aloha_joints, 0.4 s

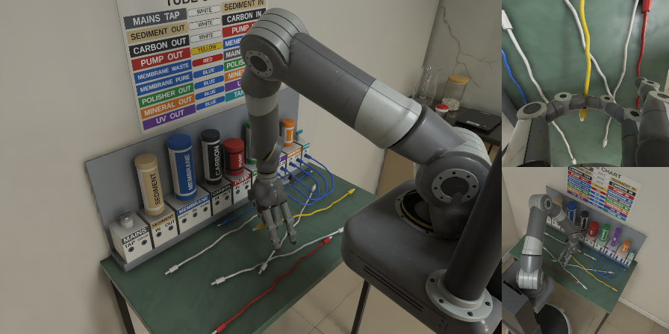R joints -32 57 -32 114 -110 -37 -26, 505 34 925, -7 1 -100, -98 18 7, 0, tips 0 -11 157, 30 94 176, 0 8 158, -30 106 172. Torso joints 969. Base. Camera -139 623 1715, 65 -53 -55, -63 -78 0
[-0.555, 0.996, -0.554, 1.997, -1.914, -0.646, -0.448, 0.00, 0.000, -0.011, 0.157, 0.030, 0.094, 0.176, 0.000, 0.008, 0.158, -0.030, 0.106, 0.172, 0.969, 0.000, 0.000, 0.000]

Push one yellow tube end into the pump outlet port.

[-0.752, 0.890, -0.613, 2.037, -2.001, -0.699, -0.285, 0.00, 0.000, 0.004, 0.148, 0.030, 0.095, 0.176, 0.000, -0.015, 0.144, -0.030, 0.108, 0.170, 0.969, 0.000, 0.000, 0.000]
